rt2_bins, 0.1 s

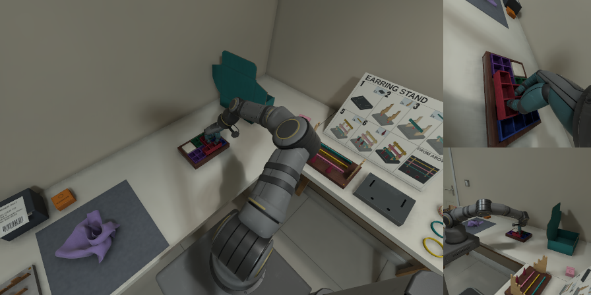R 470 -241 847, 0 0 -100, 71 71 0, 1, tips 14 29 104, 14 47 105, 6 38 53. Base. Camera -2 108 1505, 49 -42 -76, -65 -76 0

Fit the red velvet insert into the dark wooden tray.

0 128 128 126 128 128 128 255 128 128 128 128 128 128 128 128 128 128 128 128
